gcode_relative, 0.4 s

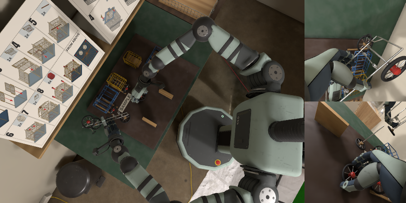R 561 -119 33, -8 5 -100, 59 81 0, 52, tips 13 3 105, 18 66 105, 3 69 105, -10 65 102. L 692 39 183, 60 -80 -5, 3 -4 100, 61, tips 13 0 105, 18 -77 106, 3 -69 106, -10 -72 102. Base. Camera 464 90 1099, 3 -18 -98, -99 -16 0

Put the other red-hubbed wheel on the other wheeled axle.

T1 G91 G1 X0.0 Y0.0 Z0.0 A0.0 B0.0 C0.0 S36.1
T1 M100 (index) 0.3 -2.2 -0.2
T1 M100 (middle) 0.0 -1.2 0.3
T1 M100 (ring) 0.1 -0.1 -0.9
T2 G91 G1 X-1.4 Y2.1 Z-5.3 A0.1 B-0.4 C0.5 S45.5
